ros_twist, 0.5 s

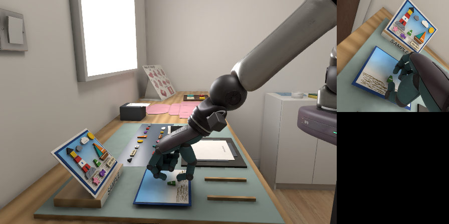R 616 116 851, 3 -1 -100, 96 -29 3, 10, tips 17 29 106, 18 65 108, 6 43 74, -10 41 66, -22 40 59. Base. Camera 703 597 1123, -16 -96 -22, -99 17 -2

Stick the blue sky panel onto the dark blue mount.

twist: {linear: {x: 0.002, y: -0.001, z: -0.016}, angular: {x: 0.00, y: 0.00, z: 0.00}}
gripper: {position: 0.010}
thumb: {thumb_x: 0.000, thumb_y: 0.000, thumb_z: 0.000}
index: {index_x: 0.000, index_y: 0.000, index_z: 0.000}
middle: {middle_x: 0.000, middle_y: 0.000, middle_z: 0.000}
ring: {ring_x: 0.000, ring_y: 0.000, ring_z: 0.000}
little: {little_x: 0.002, little_y: -0.001, little_z: 0.002}
cmd_vel: {linear: {x: 0.000, y: 0.000}, angular: {z: 0.000}}
